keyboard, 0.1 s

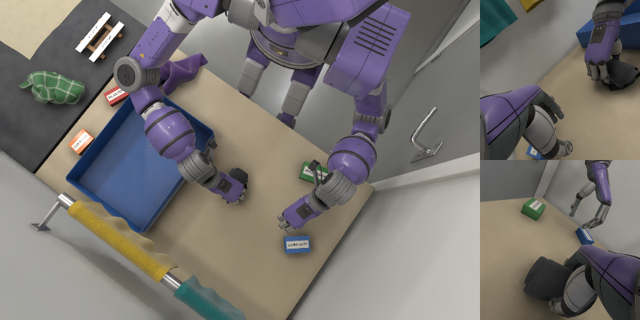R -25 1284 104, 0 100 0, 85 0 -53, 25, tips 16 25 124, 21 64 125, 4 65 125, -13 61 122. L 153 1218 29, 0 100 0, 78 0 63, 40, tips 15 -19 124, 21 -75 125, 4 -75 125, -12 -75 122. Base. Camera 1302, 0 99 15, 100 0 0

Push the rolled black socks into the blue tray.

R> a1 r9 w1 x3 thumb -1 -2 1 L> x1
